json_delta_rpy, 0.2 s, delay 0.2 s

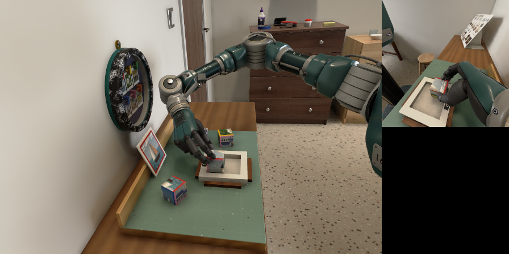R 430 -205 99, -54 26 -80, 26 96 13, 37, tips 15 19 124, 24 68 125, 6 74 126, -10 43 56, -22 42 51. Camera 498 345 478, -4 -88 -47, -99 8 -8

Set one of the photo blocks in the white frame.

{"arm": {"position": {"x": 1.2, "y": 0.4, "z": -4.1}, "grip": 0.23}}
